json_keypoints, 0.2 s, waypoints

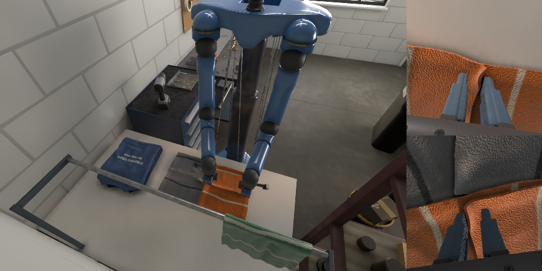R 497 -37 858, -15 0 -99, -99 0 15, 22. L 495 172 854, -15 0 -99, 99 0 -15, 22. Base. Camera 1060 155 1902, -63 -26 -74, -36 93 -2
{"right": {"points": [514.9, -37.1, 976.8, 517.5, -36.9, 855.1, 476.4, -36.9, 861.3]}, "left": {"points": [513.1, 171.7, 973.0, 515.4, 171.5, 851.2, 474.3, 171.5, 857.6]}, "base": [0.0, 0.0, 0.000]}

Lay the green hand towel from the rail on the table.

{"right": {"points": [516.1, -37.0, 987.1, 534.1, -37.0, 866.3, 488.6, -37.0, 868.1]}, "left": {"points": [514.4, 171.7, 983.9, 532.2, 171.4, 863.0, 486.7, 171.4, 864.9]}, "base": [-0.1, -0.1, 0.000]}
